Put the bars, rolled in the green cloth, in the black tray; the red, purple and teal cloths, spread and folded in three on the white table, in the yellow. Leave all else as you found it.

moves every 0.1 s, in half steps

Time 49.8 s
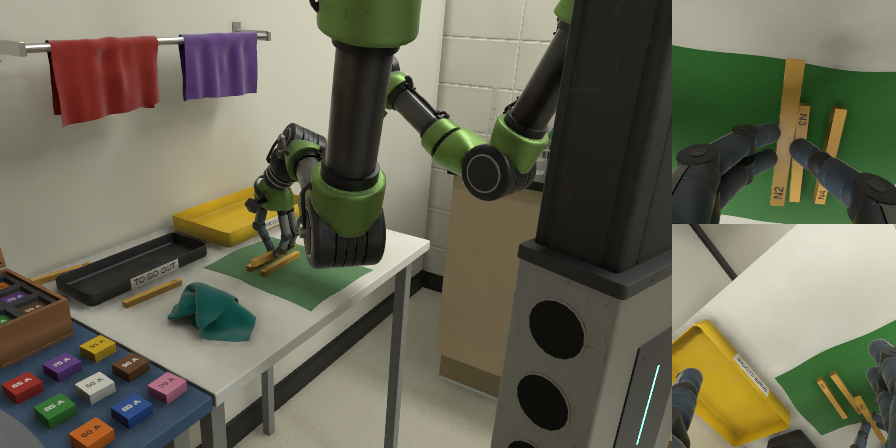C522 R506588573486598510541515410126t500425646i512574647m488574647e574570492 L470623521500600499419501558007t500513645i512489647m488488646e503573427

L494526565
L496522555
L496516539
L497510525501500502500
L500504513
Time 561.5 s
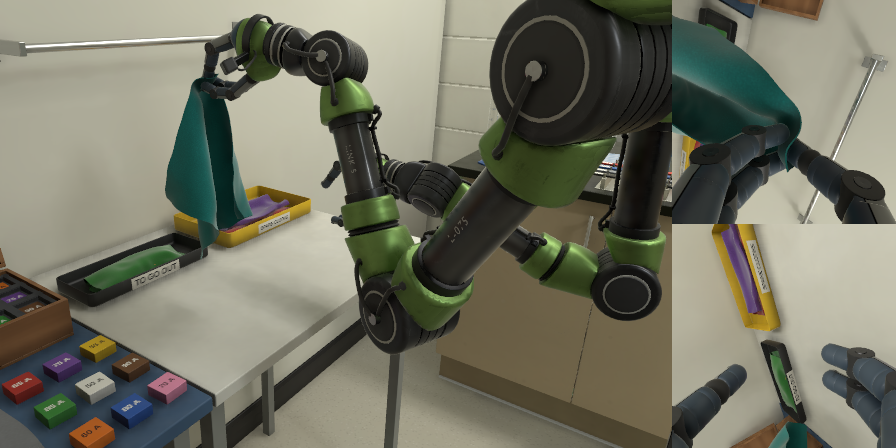C522 R501596520433557548536581453059t500461646i512538647m488538647e621607456 L450532479428547551452413511000t500506646i512495646m488499647e525594409

hold
hold
hold
hold
hold
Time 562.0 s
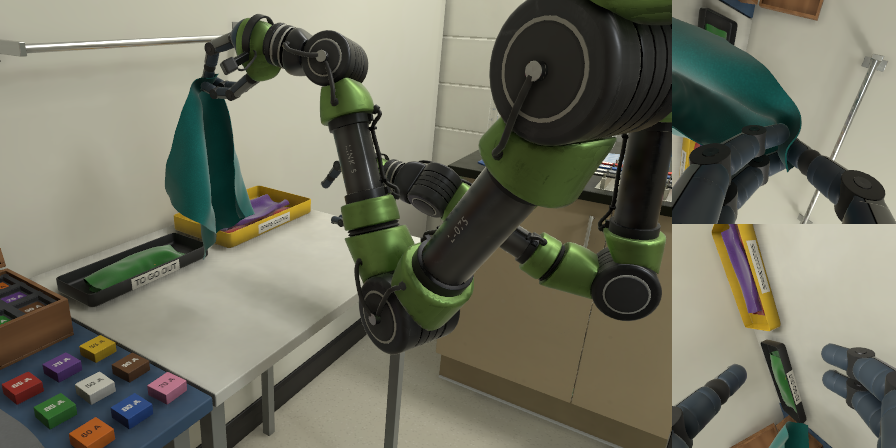C522 R501596520433557548536581453059t500461646i512538647m488538647e621607456 L450532479428547551452413511000t500506646i512495646m488499647e525594409

hold
hold
hold
hold
hold
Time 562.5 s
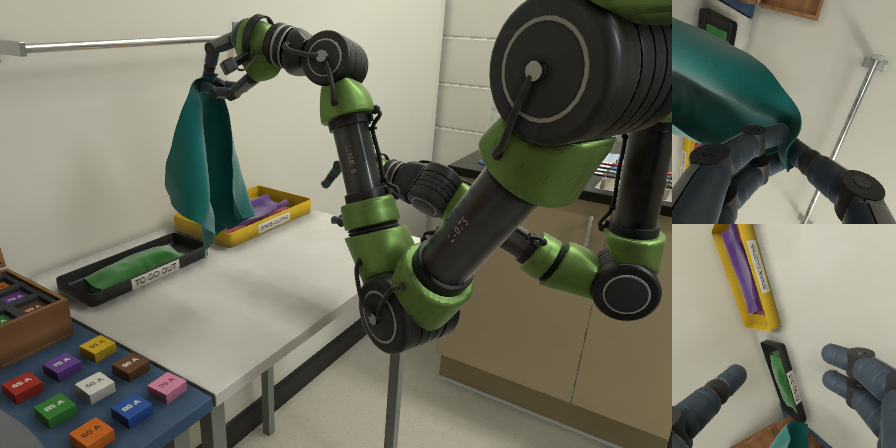C522 R501596520433557548536581453059t500461646i512538647m488538647e621607456 L450532479428547551452413511000t500506646i512495646m488499647e525594409

hold
hold
hold
hold
hold
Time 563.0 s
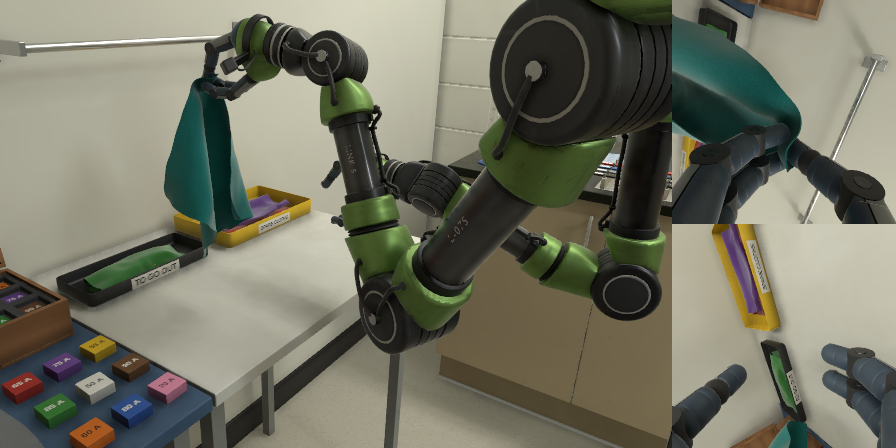C522 R501596520433557548536581453059t500461646i512538647m488538647e621607456 L450532479428547551452413511000t500506646i512495646m488499647e525594409

hold
hold
hold
hold
hold
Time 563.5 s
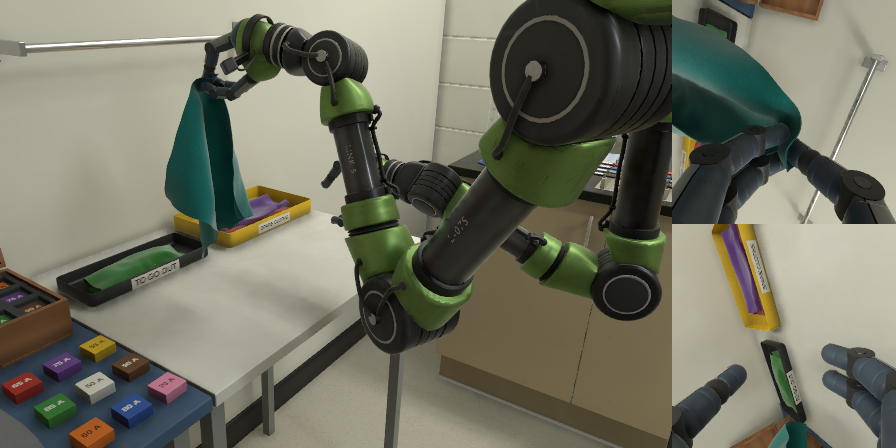C522 R501596520433557548536581453059t500461646i512538647m488538647e621607456 L450532479428547551452413511000t500506646i512495646m488499647e525594409

hold
hold
hold
hold
hold
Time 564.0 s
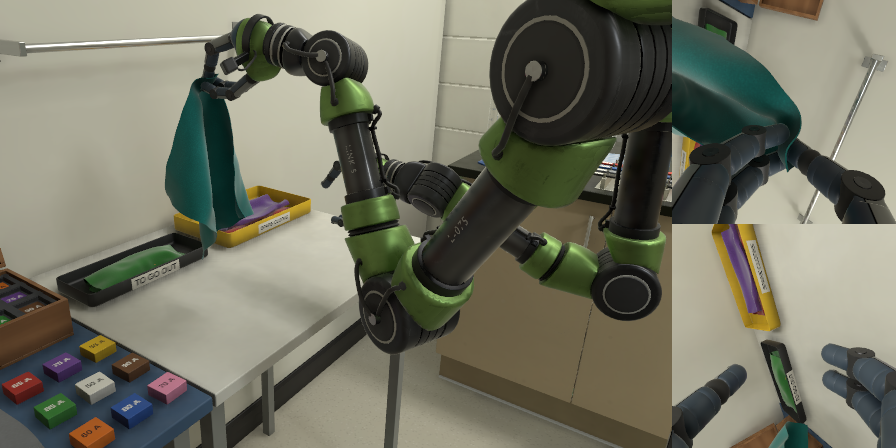C522 R501596520433557548536581453059t500461646i512538647m488538647e621607456 L450532479428547551452413511000t500506646i512495646m488499647e525594409

hold
hold
hold
hold
hold
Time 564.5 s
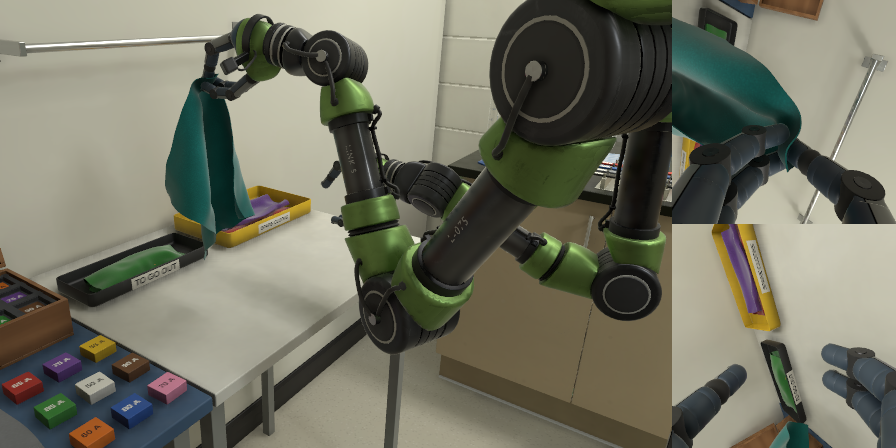C522 R501596520433557548536581453059t500461646i512538647m488538647e621607456 L450532479428547551452413511000t500506646i512495646m488499647e525594409

hold
hold
hold
hold
hold
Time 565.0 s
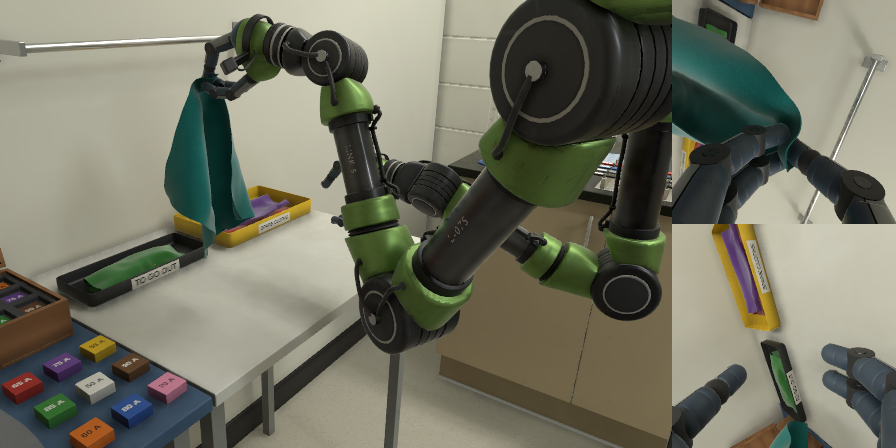C522 R501596520433557548536581453059t500461646i512538647m488538647e621607456 L450532479428547551452413511000t500506646i512495646m488499647e525594409

hold
hold
hold
hold
hold
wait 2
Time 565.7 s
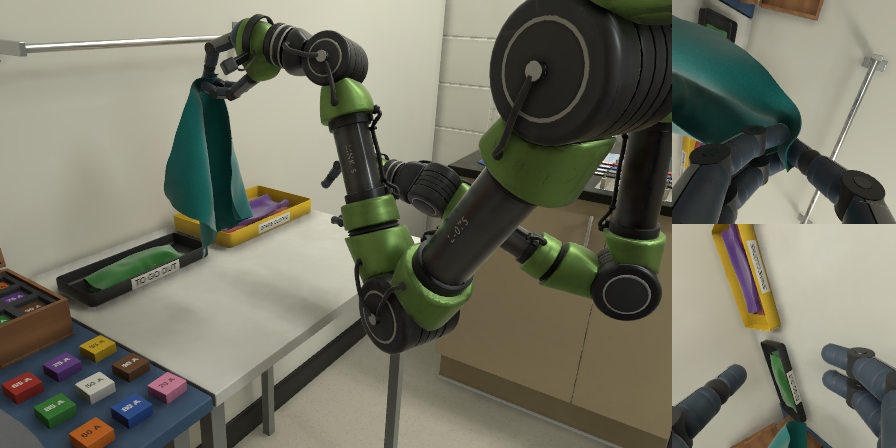C522 R501596520433557548536581453059t500461646i512538647m488538647e621607456 L450532479428547551452413511000t500506646i512495646m488499647e525594409

hold
hold
hold
hold
hold
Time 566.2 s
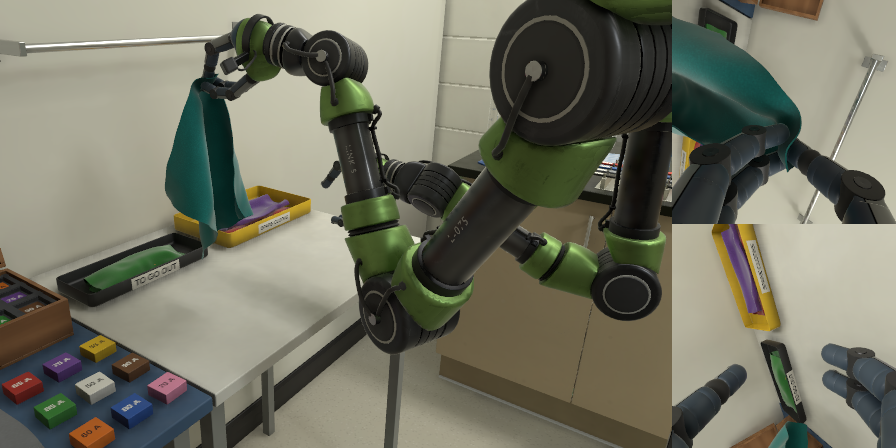C522 R501596520433557548536581453059t500461646i512538647m488538647e621607456 L450532479428547551452413511000t500506646i512495646m488499647e525594409

hold
hold
hold
hold
hold
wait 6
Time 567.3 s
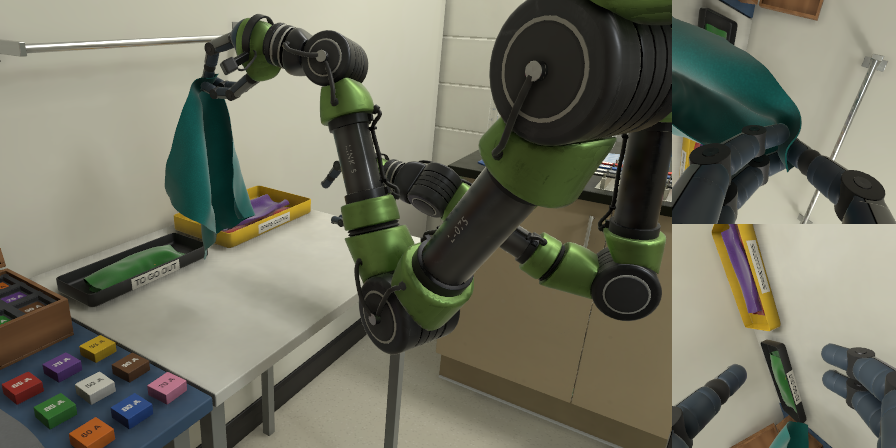C522 R501596520433557548536581453059t500461646i512538647m488538647e621607456 L450532479428547551452413511000t500506646i512495646m488499647e525594409

hold
hold
hold
hold
hold
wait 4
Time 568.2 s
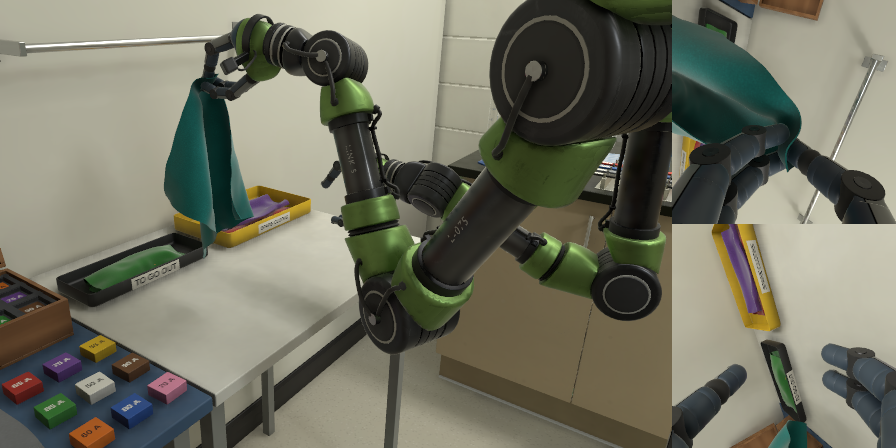C522 R501596520433557548536581453059t500461646i512538647m488538647e621607456 L450532479428547551452413511000t500506646i512495646m488499647e525594409

hold
hold
hold
hold
hold
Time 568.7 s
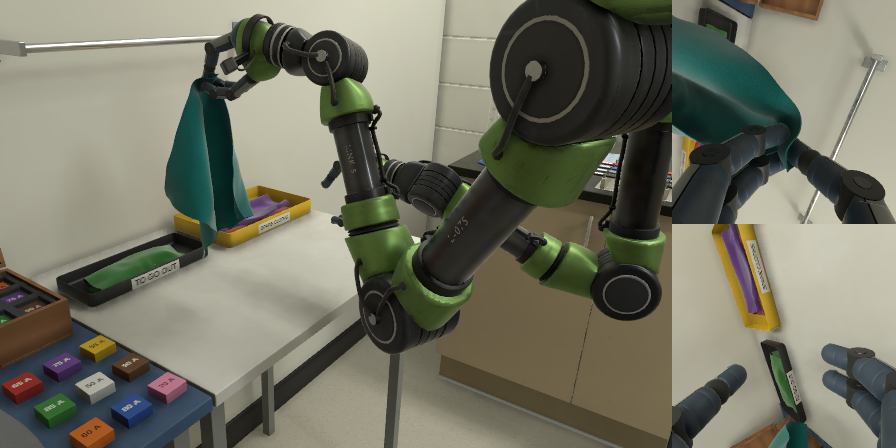C522 R501596520433557548536581453059t500461646i512538647m488538647e621607456 L450532479428547551452413511000t500506646i512495646m488499647e525594409

hold
hold
hold
hold
hold
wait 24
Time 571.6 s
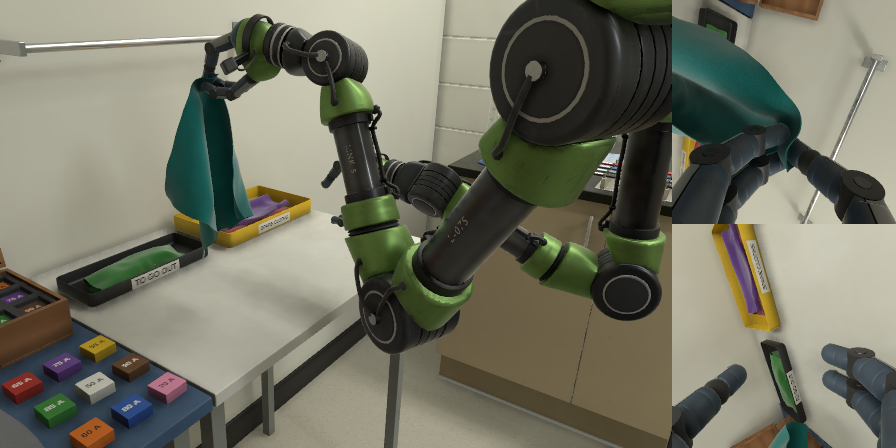C522 R501596520433557548536581453059t500461646i512538647m488538647e621607456 L450532479428547551452413511000t500506646i512495646m488499647e525594409

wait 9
L502498499502498499500
L502498499503498497500
R500498497498500501500 L500498500506496498500
L500500500507496496500
R500498497497500503500 L500500500510494497500
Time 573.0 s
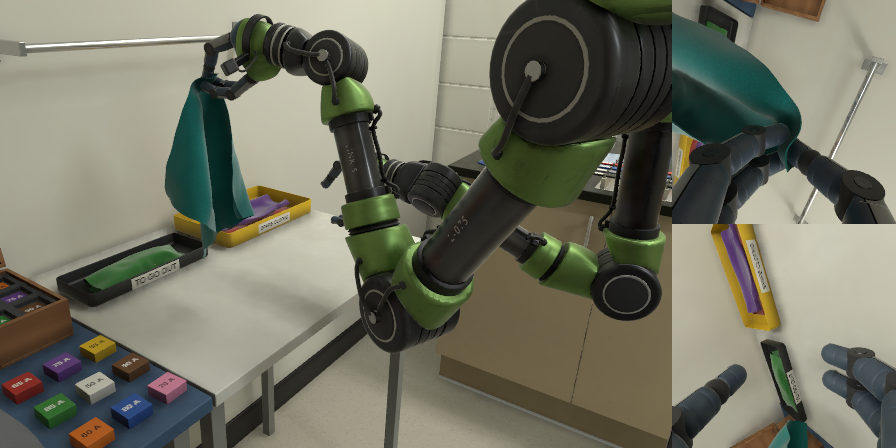C522 R501596520433557547536581453059t500461646i512538647m488538647e621607456 L450532479428547551450414508000t500506646i512495646m488499647e525593410

R500498497495500504500 L500500500513494494500
R500498497495500504500 L500500500515492493500
R500498497494500505500 L498500501516490492500
R500498497494500505500 L497502503519488492500
R500496497493500504500 L498502504522488489500
